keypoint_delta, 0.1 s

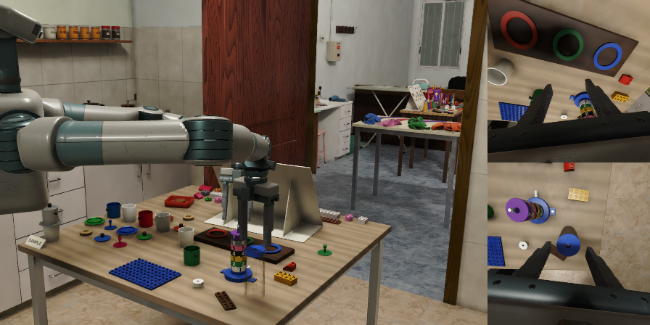R 35 534 1358, 0 100 0, 75 0 -66, 75. L -22 583 1676, -7 94 -33, 98 0 -20, 71. Base. Camera 710, 0 23 97, 100 -1 0

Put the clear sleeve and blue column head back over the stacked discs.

R499511501 L500500500 B500500500
